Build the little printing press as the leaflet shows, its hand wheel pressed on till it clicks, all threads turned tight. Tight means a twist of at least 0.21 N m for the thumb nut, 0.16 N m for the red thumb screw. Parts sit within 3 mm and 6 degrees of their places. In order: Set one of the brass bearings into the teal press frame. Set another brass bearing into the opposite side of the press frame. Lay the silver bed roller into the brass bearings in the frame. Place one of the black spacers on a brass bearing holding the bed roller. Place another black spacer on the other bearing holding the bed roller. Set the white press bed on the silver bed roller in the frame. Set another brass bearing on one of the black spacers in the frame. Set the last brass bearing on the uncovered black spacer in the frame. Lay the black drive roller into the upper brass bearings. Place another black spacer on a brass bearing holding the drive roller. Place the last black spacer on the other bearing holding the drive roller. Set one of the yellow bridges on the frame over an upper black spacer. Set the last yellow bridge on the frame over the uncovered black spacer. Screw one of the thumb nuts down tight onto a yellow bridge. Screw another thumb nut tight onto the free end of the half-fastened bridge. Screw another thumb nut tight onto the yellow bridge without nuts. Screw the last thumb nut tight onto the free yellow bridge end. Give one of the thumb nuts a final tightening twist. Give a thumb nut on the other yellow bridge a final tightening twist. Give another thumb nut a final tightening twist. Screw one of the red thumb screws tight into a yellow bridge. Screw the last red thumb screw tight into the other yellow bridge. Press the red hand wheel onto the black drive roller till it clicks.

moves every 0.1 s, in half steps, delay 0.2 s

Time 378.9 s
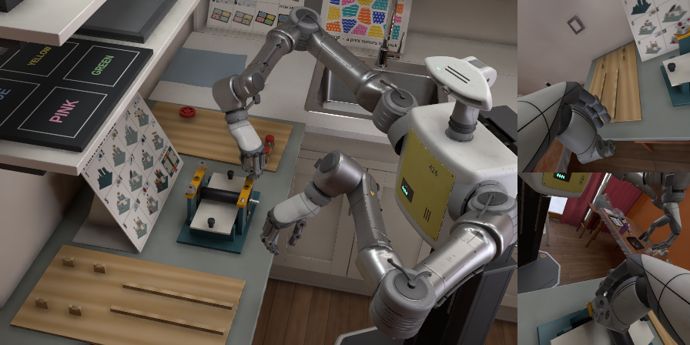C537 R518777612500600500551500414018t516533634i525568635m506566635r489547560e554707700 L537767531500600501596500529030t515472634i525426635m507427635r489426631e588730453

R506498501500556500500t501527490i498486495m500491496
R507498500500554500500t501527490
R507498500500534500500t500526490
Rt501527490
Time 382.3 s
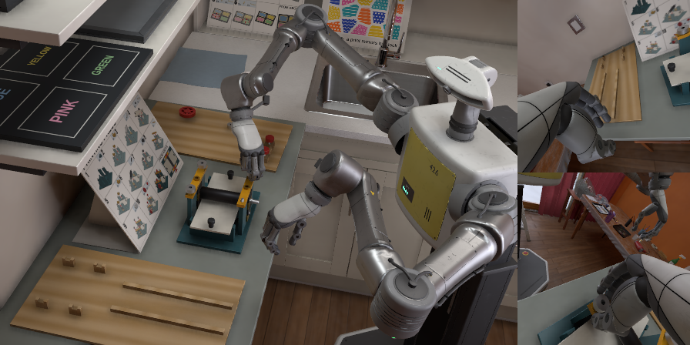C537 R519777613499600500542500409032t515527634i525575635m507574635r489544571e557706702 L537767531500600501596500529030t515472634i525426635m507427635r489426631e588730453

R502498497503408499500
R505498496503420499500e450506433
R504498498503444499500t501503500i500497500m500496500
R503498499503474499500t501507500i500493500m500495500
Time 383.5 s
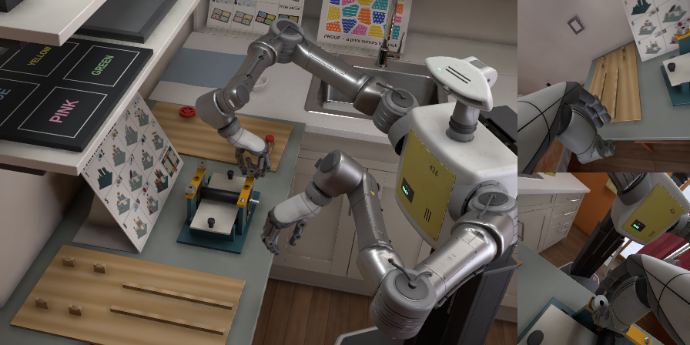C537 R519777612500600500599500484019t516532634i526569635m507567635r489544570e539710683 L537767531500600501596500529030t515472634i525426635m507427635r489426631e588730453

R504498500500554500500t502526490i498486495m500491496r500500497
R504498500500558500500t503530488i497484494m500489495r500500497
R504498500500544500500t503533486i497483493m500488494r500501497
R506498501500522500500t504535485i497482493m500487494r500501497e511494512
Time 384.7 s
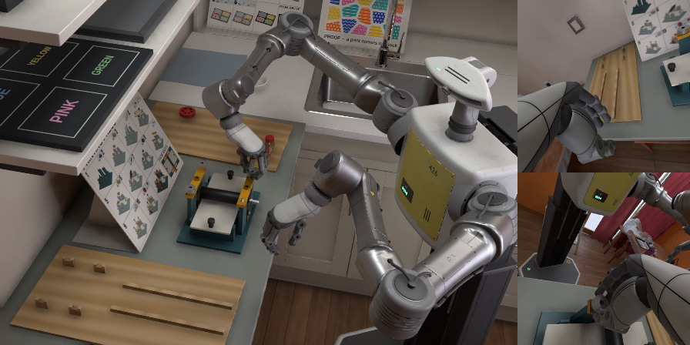C537 R518777612500600500578500437017t516533634i527567635m506565634r489546560e548708694 L537767531500600501596500529030t515472634i525426635m507427635r489426631e588730453

R506498501498520499500t502527490i498485495
R507498500498506499500t502527490
Rt502528489
Rt502528490
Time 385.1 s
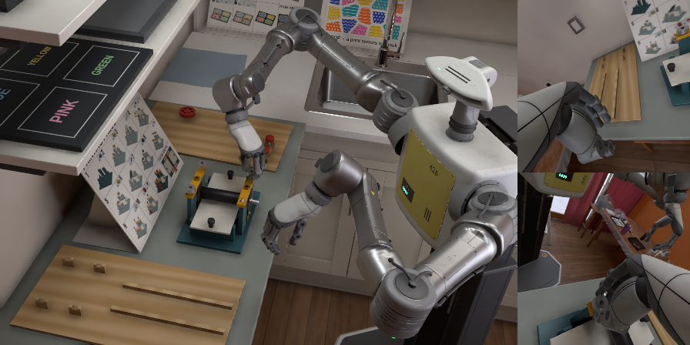C537 R518777612500600500552500414018t516533634i526568635m506566634r488547560e554707700 L537766531500600501596500529030t515472634i525426635m507427635r489426631e588730453

R507498500500516500500t502527490e507494504
R507498500500540500500t502528489
R507498500500554500500t502528490
R507498500500558500500t502528490
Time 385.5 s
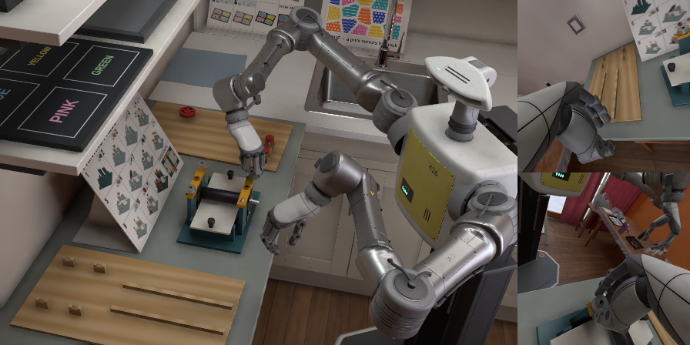C537 R518777612500600500547500412018t516533634i526568635m506566634r488547560e555707701 L537767531500600501596500529030t515472634i525426635m507427635r489426631e588730453

R507498500500544500500t502528489
R508498498500522500500t502528489
Rt502528489m500490496
Rt502528489
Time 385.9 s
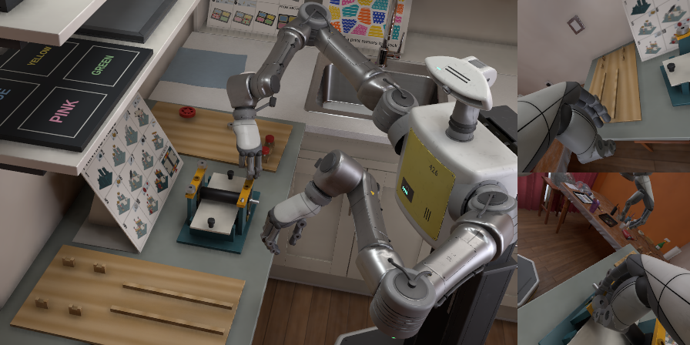C537 R518777613500600500513500401018t516533634i527567635m507566634r488547560e562706706 L537766531500600501596500529030t515472634i525426635m507427635r489426631e588730453

Rt502529489
R507498500500518500500t502529489
R507498500500542500500t502528489
R507498500500556500500t502528489
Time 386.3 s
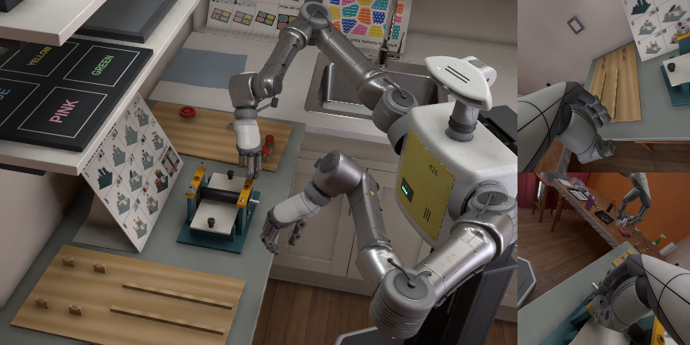C537 R518777613500600500511500401018t516533634i527567635m507566635r488547560e562706706 L537767531500600501596500529030t515472634i525426635m507427635r489426631e588730453

R506500499500560500500t503528489
R501498498499546502500t502527489m499486494e517498511
Rt502528489m499484494
Rt503528489
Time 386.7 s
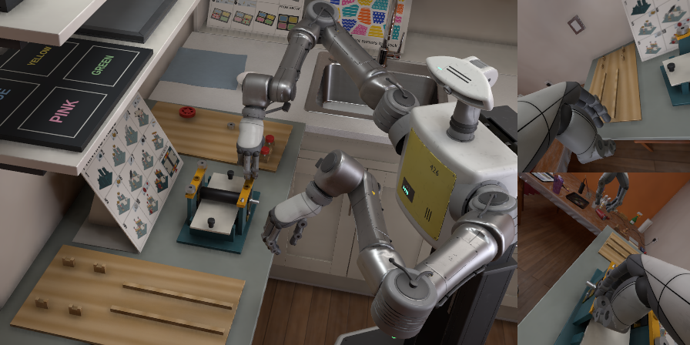C537 R519777613501600500476501403017t516534634i526565635m507569635r488547560e568706710 L537766531500600501596500529030t515472634i525426635m507427635r489426631e588730453

Rt503529489
Rt503527490i497490496m498485494
Rt501513496i498495498m499492497
Rt500499500i501500500m500499500
Ri501500500m501500500
Ri500501500m500501500
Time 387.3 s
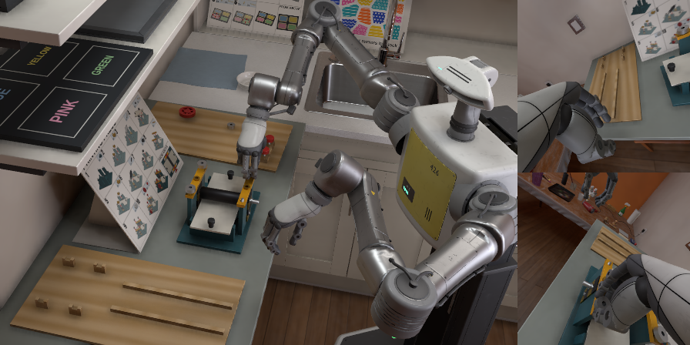C537 R520777612500600500468500405017t516534634i526564635m508570635r488547560e569705711 L537766531500600501596500529030t515472634i525426635m507427635r489426631e588730453

Rt500501500i499501500m500501500
Rt500500499i499502500m500502500
Rt499496500i500506500m500506500r500499501
Rt499495500i499508500m499506500r500498505
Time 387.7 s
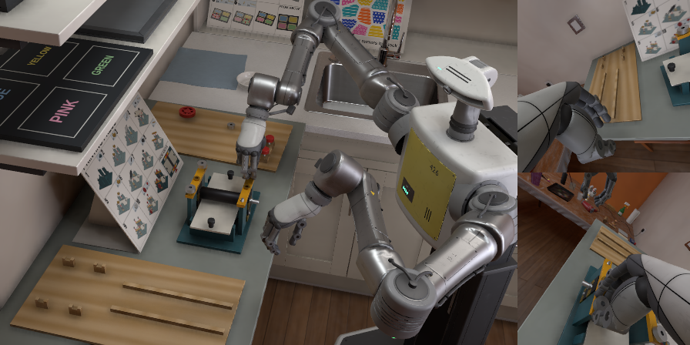C537 R519777612500600500467500405022t515531634i527567635m508571636r488547560e569705711 L537766531500600501596500529030t515472634i525426635m507427635r489426631e588730453

Ri499508500m499505500r501497507
Rt500499500i499503500m498503499r501498507
R504488498r500499505
R504472498t500498500i500501500m500501500r500500504
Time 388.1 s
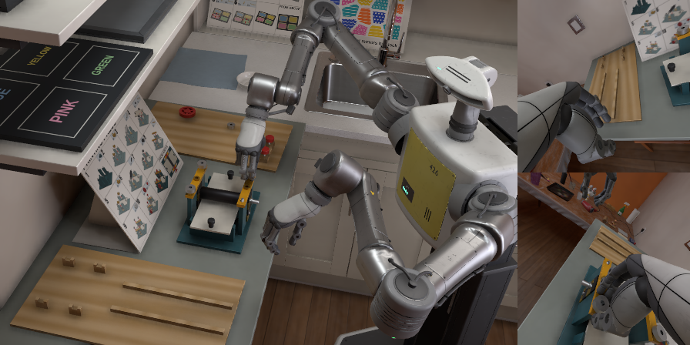C537 R519777613500600500467500406033t515526634i526575635m507577635r489544565e569705711 L537767531500600501596500529030t515472634i525426635m507427635r489426631e588730453

R500452514500502500500t499496500i500503500
R497436538500506500500
R493442571500512500500
R489468604501518498500
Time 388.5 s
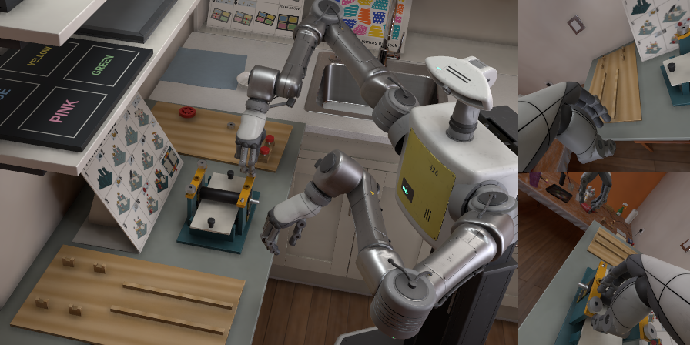C537 R519772614500600500467500406037t514525634i525577635m507579635r489544571e571704712 L537767531500600501596500529030t515472634i525426635m507427635r489426631e588730453

R486494621501522498500
R482508626502526501500
R482514623502528501500
R483518624503528499500e563516521
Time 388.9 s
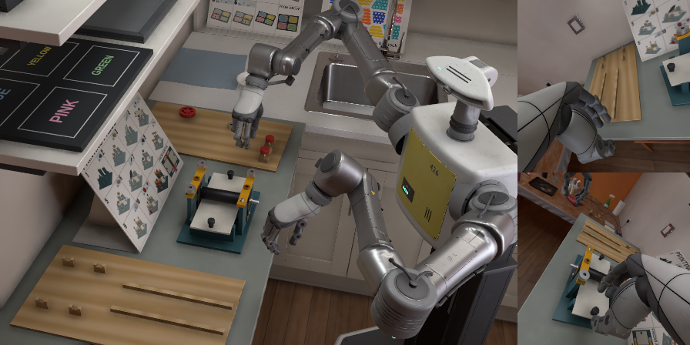C537 R516764634500600499455499411040t514523634i525578635m507579635r489544571e587706720 L537766531500600501596500529030t515472634i525426635m507427635r489426631e588730453

R484522622503528499500e551520516
R484524622503528499500
R484526622502528501500
R484528622502530501500
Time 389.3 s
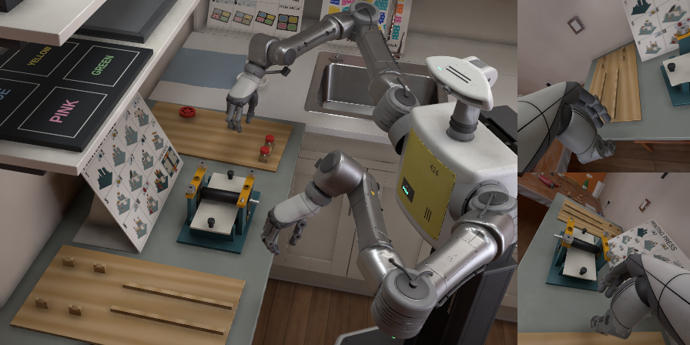C537 R511769664500600499436499423040t514523634i525578635m507579635r489544571e602710725 L537766531500600501596500529030t515472634i525426635m507427635r489426631e589730453

R484528622503528499500
R484532620503526499500
R485538618502526501500e503506502
R486544616502524501500e496510502
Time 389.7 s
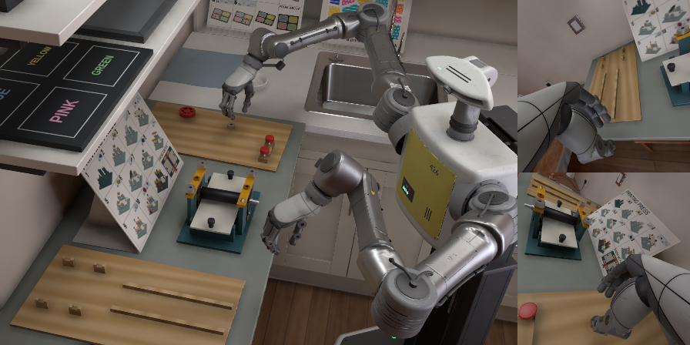C537 R507775690501600499422500438040t514523634i525578635m507579635r489544571e609712726 L537766531500600501596500529030t515472634i525426635m507427635r489426631e589730453

R488550599503518502500e484502499
R491556575503512502500e476498497
R496550545
R500536519503502499500
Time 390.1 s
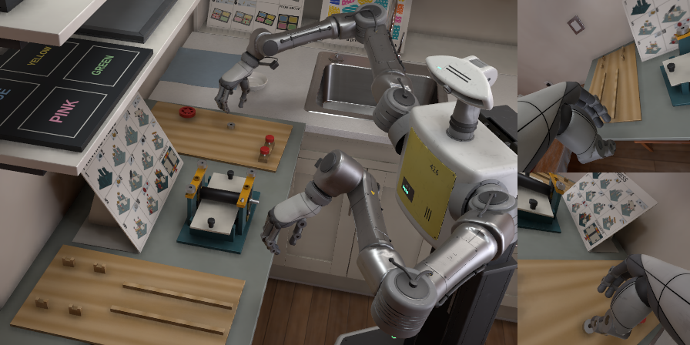C537 R504786712500600499413500450040t514523634i525578635m507579635r489544571e609713727 L537766531500600501596500529030t515472634i525426635m507427635r489426631e589730453

R503520507
R504506500502502501500
hold
hold
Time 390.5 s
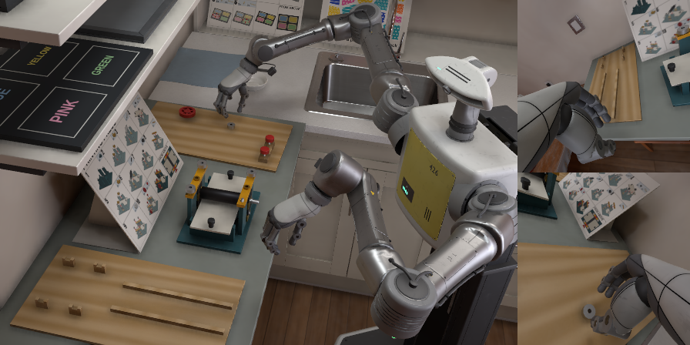C537 R503793717501600500412500452040t514523634i525578635m507579635r489544571e606712726 L537767531500600501596500529030t515472634i525426635m507427635r489426631e589730453

R501500498
R501508498
R499518497
R499532497500498500500
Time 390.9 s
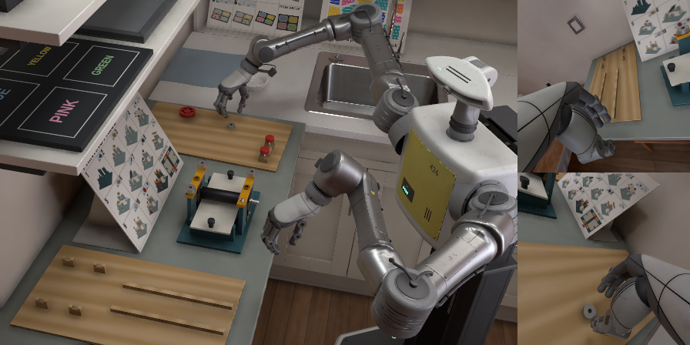C537 R503793717500600500412500452040t514523634i525578635m507579635r489544571e606712726 L537766531500600501596500529030t515472634i525426635m507427635r489426631e589730453

R501544498
R502544501
R503534499
R503522499
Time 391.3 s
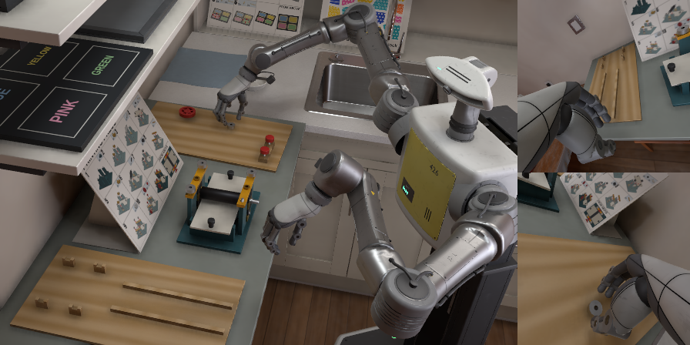C537 R502801717500600500413500451040t514523634i525578635m507579635r489544571e602712726 L537766531500600501596500529030t515472634i525426635m507427635r489426631e589730453

R504512498
hold
hold
Rt500502500m500499500
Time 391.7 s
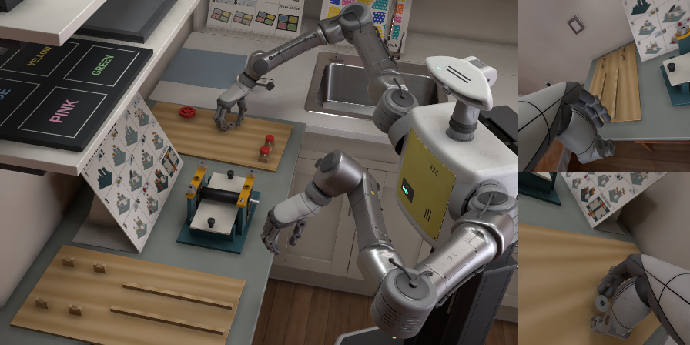C537 R502806717500600500413500452040t514522634i525578635m507579635r489544571e599712725 L537766531500600501596500529030t515472634i525426635m507427635r489426631e589730453

Rt501505500i500496500m500495500
Rt501509500i500493500m500492500
Rt502510500i500490500
Rt501508498i500498499m500497499r500500499
Rt501516496i499494499m500493498r500500497
Rt502521493i499491497m499490496
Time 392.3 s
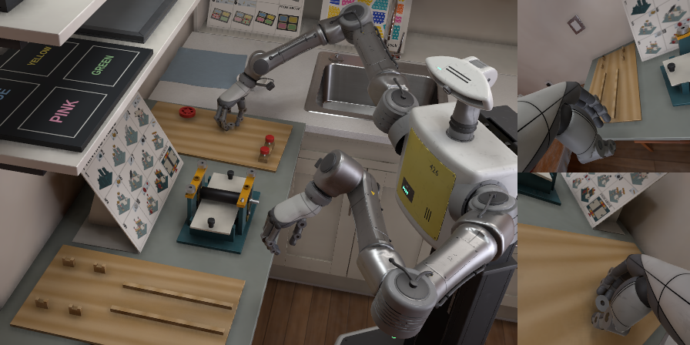C537 R502806717500600500413500452026t515529634i525571635m507572635r489544571e599712725 L537766531500600501596500529030t515472634i525426635m507427635r489426631e589730453

R503498499t501518495i499489498r500500497
Rt500514496i499490497m500492497r500500497
Rt500510497i499492498m500494498r500500497
Rt500512497r500500497
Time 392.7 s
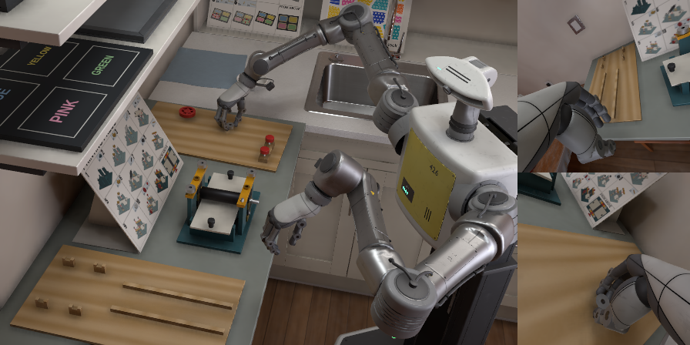C537 R502806717500600500413500452019t516535633i526570635m506569634r489544568e599712725 L537767531500600501596500529030t515472634i525426635m507427635r489426631e589730453

Rt500511497r500501497
Rt500514496i498492498m500494498r500501497
R504496498t501517494i498490497m500492497r500501497
R504484498t501518494i498489497r500501498
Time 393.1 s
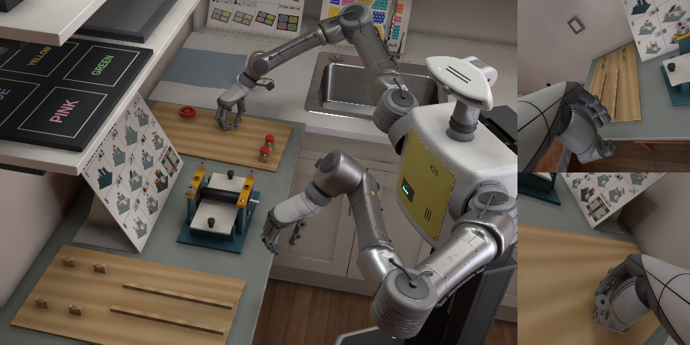C537 R502806717500600500413500452019t516534633i526570635m506569634r489544564e599712725 L537766531500600501596500529030t515472634i525426635m507427635r489426631e589730453

R501464498t500516495i499490497r500501498
R501432498t500512497i499492498m500494499r500501499
R502406497t500512497
R504388498t500514496i498491498m500493498e536504506
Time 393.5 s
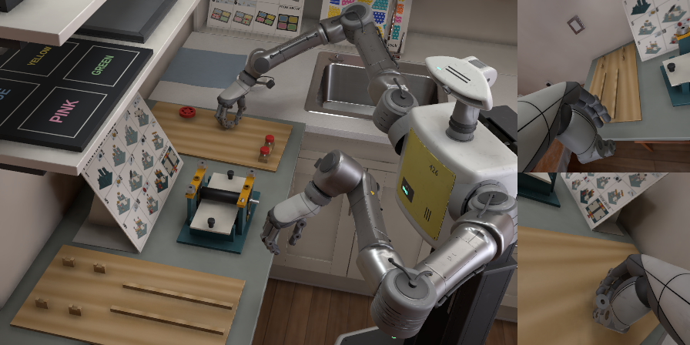C537 R502803717500600500412500452019t516534633i526570635m506569634r489546561e601712725 L537767531500600501596500529030t515472634i525426635m507427635r489426631e589730453

R504382498t500516495i498491497m500493497e527506505
R501394498t500518494i498490497m500492496e513500501
R501414498t500519494i499489497m500491497e503498499
R501440498t500518494m500492497
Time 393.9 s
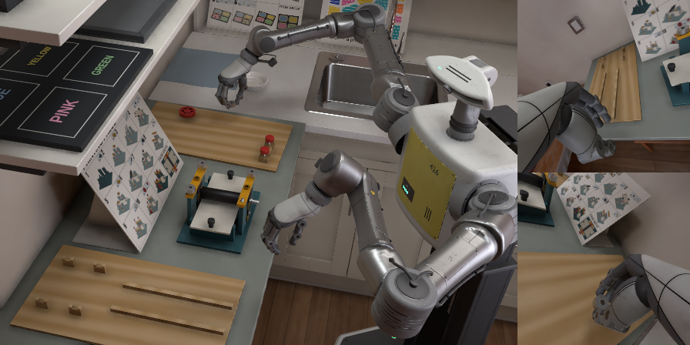C537 R502781717500600500412500452019t516534634i525569635m506568635r489546560e609713727 L537766531500600501596500529030t515472634i525426635m507427635r489426631e589730453

R502460497t500518494
Rt500515496i498492498m500493498
R503492499t499511497i498494498m500495498
Rt499510497
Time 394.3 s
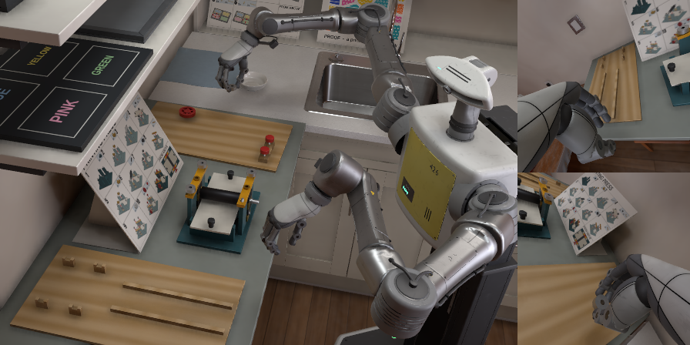C537 R502768717500600500412500452019t516534634i526569635m507568635r489546560e611712727 L537767531500600501596500529030t515472634i525426635m507427635r489426631e589730453

Rt499510497i499494498m500496498
Rt499510498 B499500502
Rt499511497 B494500511
Rt499512497 B484498527
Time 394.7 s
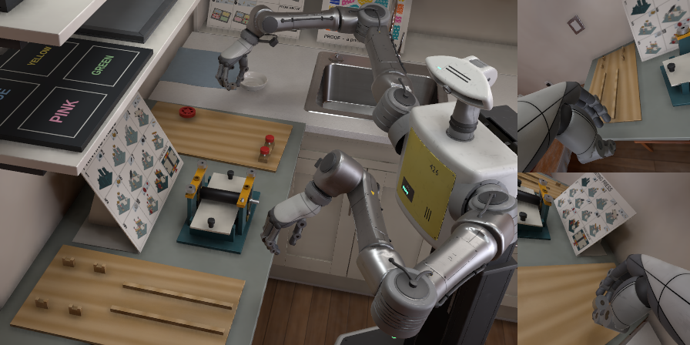C537 R502767717500600500412500452020t516533634i525569635m507568635r489546560e611712727 L537766531500600501596500529030t515472634i525426635m507427635r489426631e589730453

Rt499512497 B474497543
Rt499511497 B467496555
Rt499511497 B465495560
Rt499511497 B466495559
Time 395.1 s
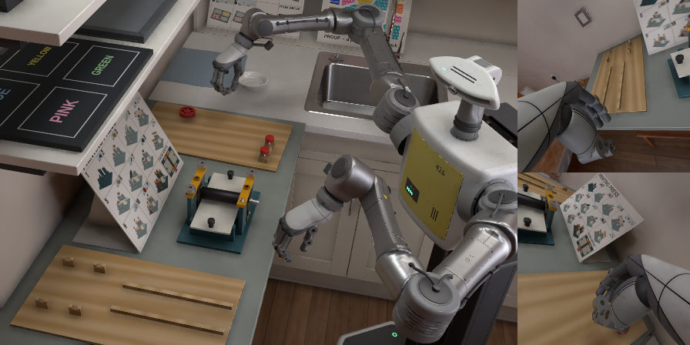C537 R498767707500600500416500445020t516533634i525569635m507568635r489546560e606712725 L546767524500600501593500536030t515472634i525426635m507427635r489426631e605730451

Rt499510497 B471497549
Rt499510497 B480498534
Rt499510497 B492499515
Rt499511497
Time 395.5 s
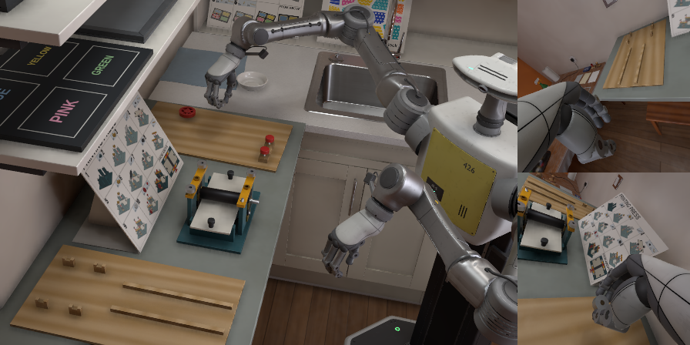C537 R494767686500600500427500432020t516533634i525569635m507568635r489546560e596712721 L572766514499600500586500551030t515472634i525426635m507427635r489426631e640730450

Rt499512497m500495498
Rt499512497
Rt499512497
Rt499512497
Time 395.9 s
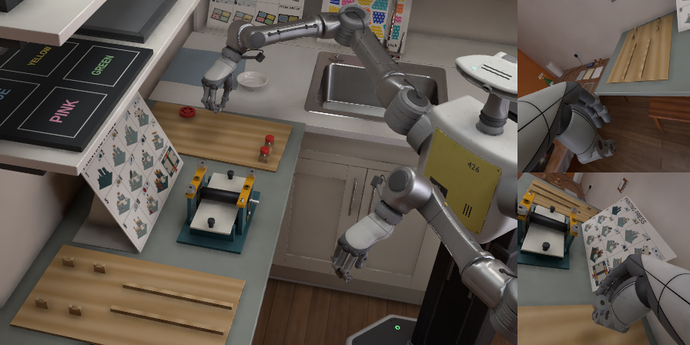C537 R492767682501600500428501430020t516533634i525569635m507568635r489546560e594712720 L575767512500600501585500553030t515472634i525426635m507427635r489426631e646730451

Rt499511497
Rt498511497
Rt498511497
Rt498511497
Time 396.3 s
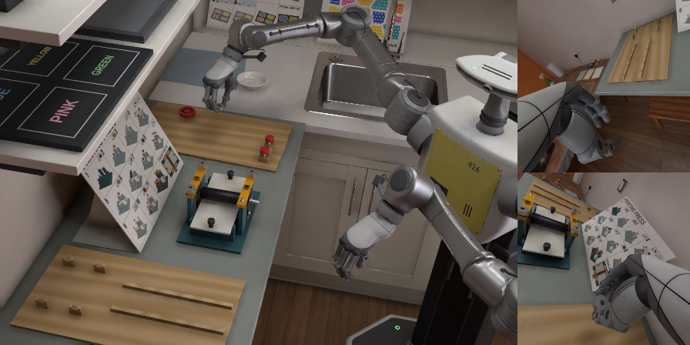C537 R493767683500600500428500430020t516533634i525569635m507568635r489546560e594712721 L576766512499600500585500553030t515472634i525426635m507427635r489426631e646730451

R505496496t498510497
R508496484500496500500t498510497
R510496466500492500500t498510497
R514494436500482500500t498511497
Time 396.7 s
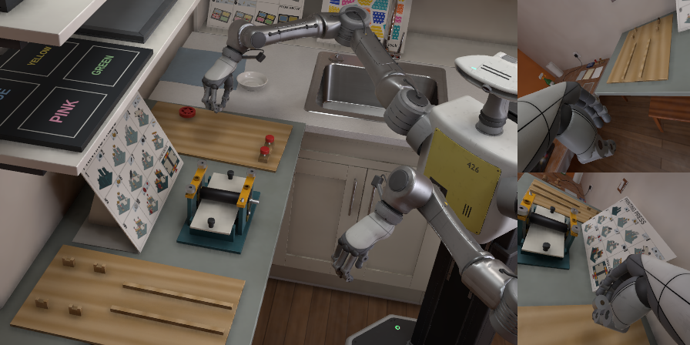C537 R493767682500600500428500430020t516533634i525569635m507568635r489546560e594712721 L575767512500600501585500553030t515472634i525426635m507427635r489426631e646730451

R522494408500470500500t498512497
R526492391500458500500t498512497
R527490385500452500500t498513496i499493498
R527490382498450499500t499515496m500494498
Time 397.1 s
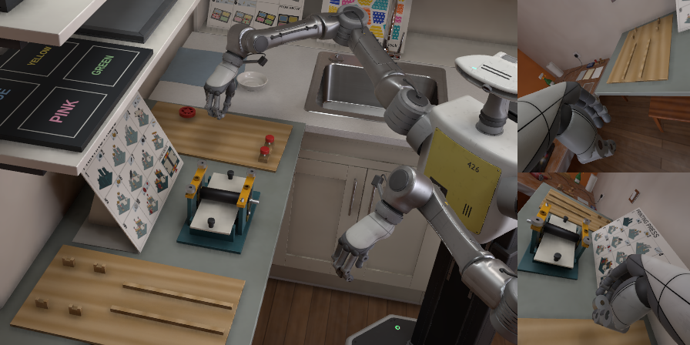C537 R495766669500600500438500421020t516533634i525569635m507568635r489546560e591711719 L575766512500600500585500553030t515472634i525426635m507427635r489426631e646730451

R527492382498448499500t499516495i499492498m500493497
R526492384497446501500t499516495
R526490384497446501500t499516495
R526490384498446499500t498515496
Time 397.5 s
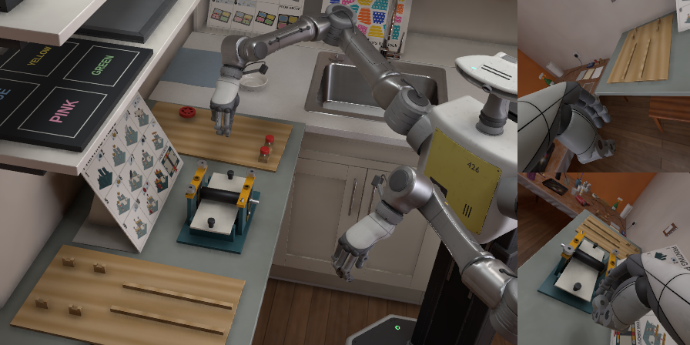C537 R500765645500600501471501404019t516533634i526569635m507568635r489546560e580709713 L575766512500600500585500553030t515472634i525426635m507427635r489426631e646730451

R526494384500446500500t498514496
R527496382500448500500t498514496m499494498e423476419
R528498383498448499500t498514496e426474411
R526500384498450499500t498513496i499493498m500494498
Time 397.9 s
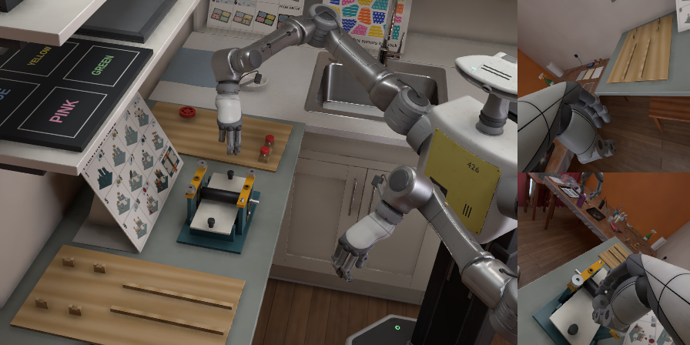C537 R505764620500600500511500401019t516533634i526569635m507568634r489546560e565705701 L575766512500600500585500553030t515472634i525426635m507427635r489426631e645730451

R526508387500456500500t498513496
R524518402500466500500t498513496
R519526425499476502500t498513496m500495498
R513528456497488501500t498512496e474504455
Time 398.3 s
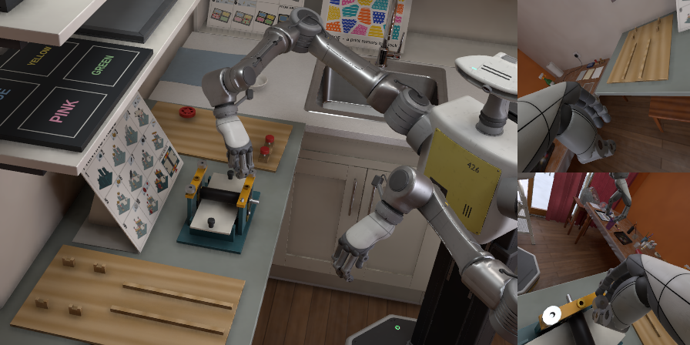C537 R510765595500600501546501411019t516533634i526569635m507568635r489546560e551701682 L575767512500600500585500553030t515472634i525426635m507427635r489426631e645730451

R509522482t498512497i498494498
R505512496t498512497
Rt498512497
R502498501t498510498i499495499m500496499
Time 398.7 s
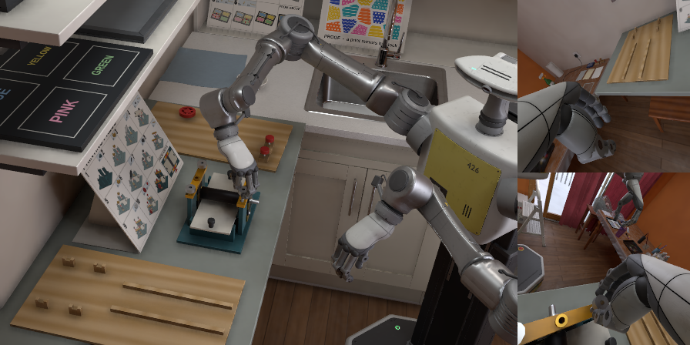C537 R513771584500600500556500417020t516533634i526569635m507568635r489546560e545702673 L575767512500600501585500553030t515472634i525426635m507427635r489426631e645730451

Rt498510498
Rt498510497
Rt498509497
Rt497507498i500496499m500497499
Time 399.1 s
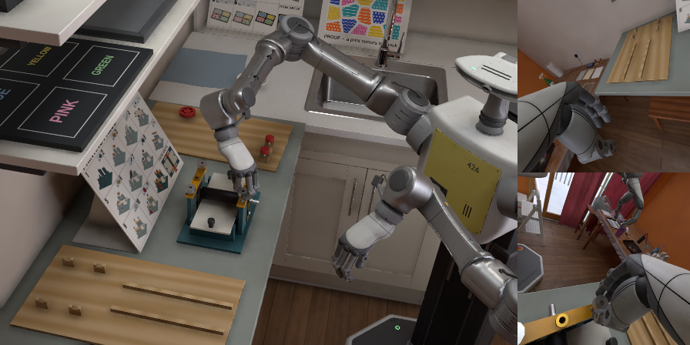C537 R513772584500600500555500417020t516533634i525569635m507568635r489546560e545702673 L575767512500600500585500553030t515472634i525426635m507427635r489426631e645730451

R503496502t497506498
Rt497507498
Rt498507498i499496499
Rt498508498
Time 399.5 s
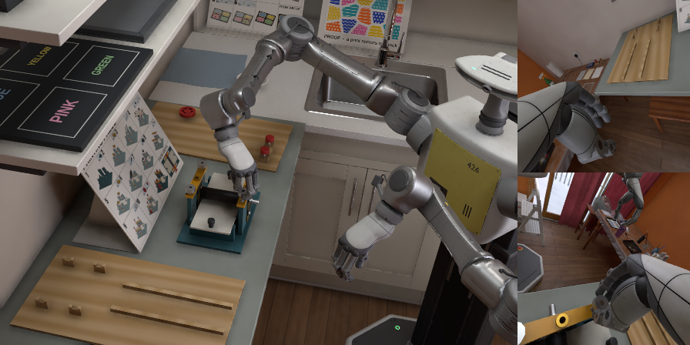C537 R513772584500600500555500417020t516532634i526569635m507568635r489546560e545702673 L575766512500600500585500553030t515472634i525426635m507427635r489426631e645730451

Rt498509498m500496498
R503502499t498509498i499495499
R502508501503500499500t498509498
R502512501t498509498
R503514499t498508498i499496499
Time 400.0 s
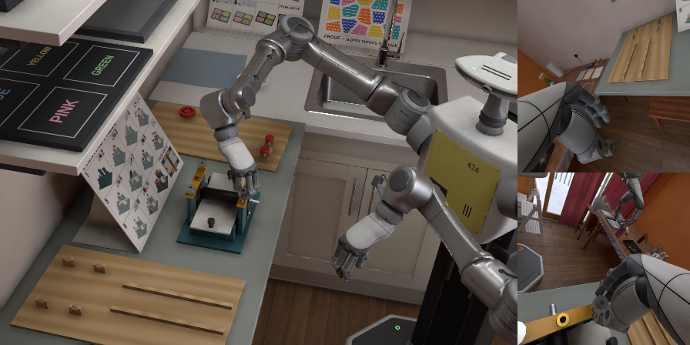C537 R513772584500600500555500417020t516532634i526569635m507568635r489546560e545702673 L575766512500600500585500553030t515472634i525426635m507427635r489426631e645730451

R503512499t498508498m500497499
R503508499t498507498
R503506499t498507498
Rt498508498
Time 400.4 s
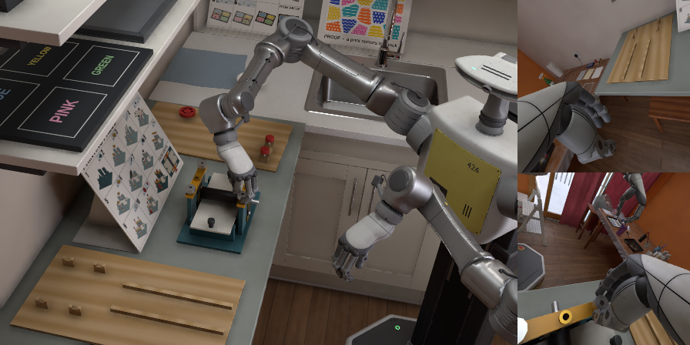C537 R512775584500600501555500417020t516532634i526569636m507568635r489546560e544703672 L575766512500600500585500553030t515472634i525426635m507427635r489426631e645730451

Rt498510497i499495498m499496498
Rt498511497i499494498m499495498
Rt498512497
R503500499500508500500t499516496i499491498m500493498
R506500499499522502500t499517495m500492497
R504502500501546503500t499516495
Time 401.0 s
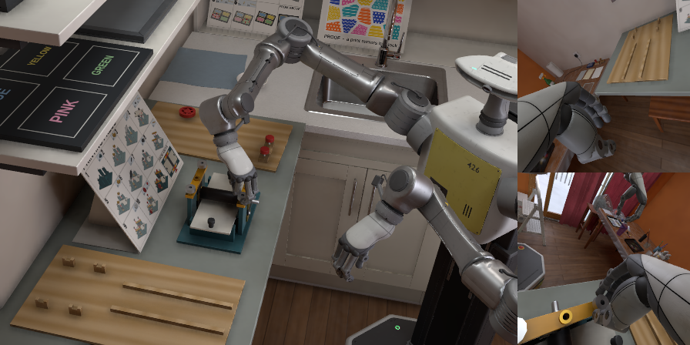C537 R513776584500600501555500417020t516533634i526569635m507568634r489546560e544704672 L575766512500600501585500553030t515472634i525426635m507427635r489426631e645730451

R503502502502572501500t498514496i498493498m500495498e530478538
R503502502502588501500t498512496i498494498
R503502502499586502500t498511497i498495498m500496499e535468531
R503502502498578503500t498510497i499494498
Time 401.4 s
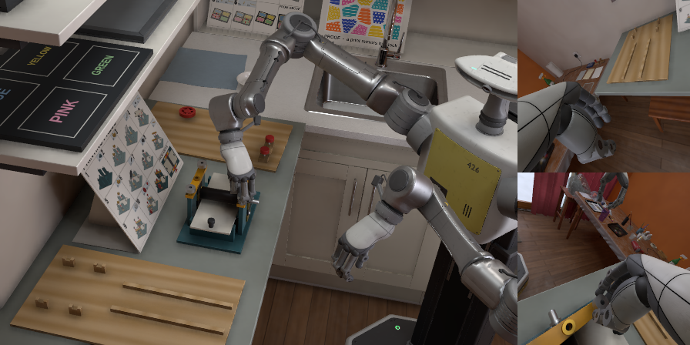C537 R513776584500600502526502403019t516533634i526569635m507567634r489546560e548701678 L575766512500600501585500553030t515472634i525426635m507427635r489426631e645730451

R504502500499572502500t498512496i499493498m500495498e515498521
R507502500499572502500t498514496i499491498m500494498e502528523
R507502500498578503500t498515496e492544516
R507500500498584503500t499517495i498490497m499493497
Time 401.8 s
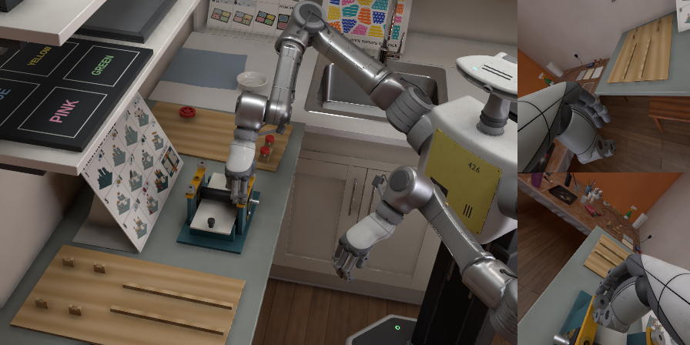C537 R513776584500600502468502405019t516533634i526569635m507568634r489546560e554697684 L575766512500600501585500553030t515472634i525426635m507427635r489426631e645730451

R506502499499596502500t499516495
R507502497499610502500t498515495i498491497
R505500496501618503500t498514496m500494498
R505500496501620503500t498515496m500493498
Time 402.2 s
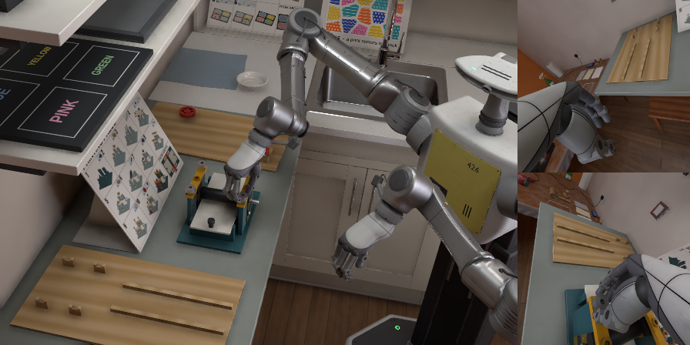C537 R513776585501600501418501443019t516534634i526569635m507567634r489546560e551702684 L575766512500600500585500553030t515472634i525426635m507427635r489426631e645730451

R505500496502620501500t498516495i499490497
R505500496503620502500t498516495e465468367
R504500498503622502500t498516496i499491498m500494498
R502500497504620500500t498515496e486476380
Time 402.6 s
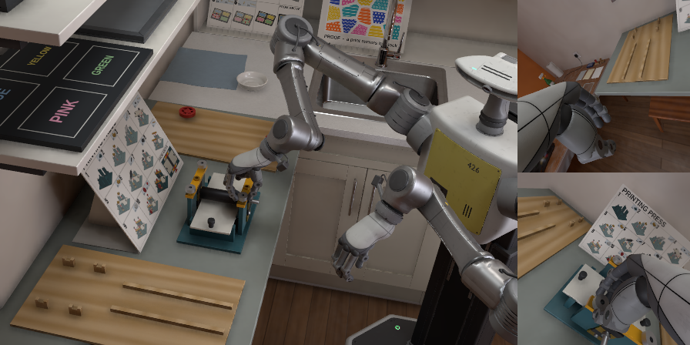C537 R513776584501600499404501526019t516533634i525569635m507567634r489546560e542700664 L575766512500600500585500553030t515472634i525426635m507427635r489426631e645730451

R502500497504600500500t498514496i498492498m500495498e500468398
R504500498504572500500t498512496i499494498e510462416
R504502498503556499500t497510497m500496498e521450421
R504502498503550499500t497509497i499493498e546420397
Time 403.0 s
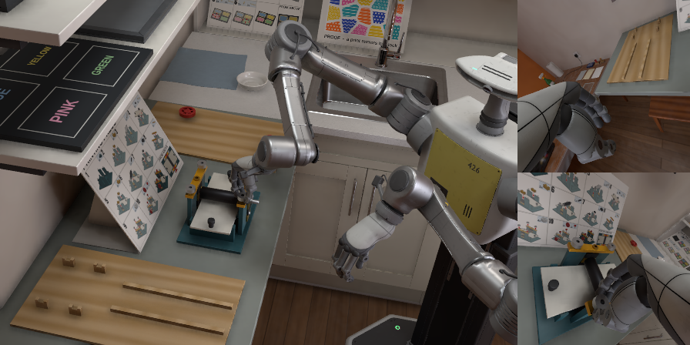C537 R513776584500600500455500589019t516533634i526569635m507567635r489546560e540693642 L575767512500600500585500553030t515472634i525426635m507427635r489426631e645730451

R503500499502550501500t497512497i498491498m500494498e560416382
R501496498501546503500t498516495i498490497m500493498e554442395
R501496498499538502500t498514496i498492498m500494498e539470418
R500496500500510500500t499505499i500497499m500498499
